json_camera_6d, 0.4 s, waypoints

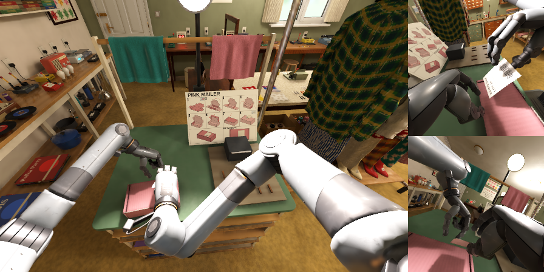R -151 165 559, -24 21 95, 4 -97 23, 29, tips 17 23 124, 25 68 125, 6 68 124, -15 69 121. L -212 161 653, 11 94 31, -93 21 -31, 14, tips 17 -25 123, 25 -67 124, 6 -44 75, -13 -40 67. Base. Head -6 43. Camera 1455, 0 -73 -68
{"right": {"position": [-0.151, 0.165, 0.559], "rotation": [-0.971, -0.088, -0.224, 0.036, -0.973, 0.227], "gripper": 0.029, "thumb": [0.017, 0.023, 0.124], "index": [0.025, 0.068, 0.125], "middle": [0.006, 0.068, 0.124], "ring": [-0.015, 0.069, 0.121]}, "left": {"position": [-0.212, 0.161, 0.653], "rotation": [0.359, 0.255, -0.898, -0.926, 0.214, -0.310], "gripper": 0.014, "thumb": [0.017, -0.025, 0.123], "index": [0.025, -0.067, 0.124], "middle": [0.006, -0.044, 0.075], "ring": [-0.013, -0.040, 0.067]}, "base": [0.000, 0.000, 0.000], "head": [-0.099, 0.750]}

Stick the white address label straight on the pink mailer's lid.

{"right": {"position": [-0.181, 0.175, 0.569], "rotation": [-0.974, -0.116, -0.195, 0.079, -0.978, 0.192], "gripper": 0.029, "thumb": [0.017, 0.023, 0.124], "index": [0.026, 0.068, 0.126], "middle": [0.006, 0.068, 0.124], "ring": [-0.015, 0.069, 0.121]}, "left": {"position": [-0.212, 0.162, 0.653], "rotation": [0.360, 0.256, -0.897, -0.926, 0.215, -0.310], "gripper": 0.014, "thumb": [0.017, -0.025, 0.123], "index": [0.025, -0.067, 0.124], "middle": [0.006, -0.044, 0.075], "ring": [-0.013, -0.040, 0.066]}, "base": [0.000, 0.000, 0.000], "head": [-0.097, 0.750]}
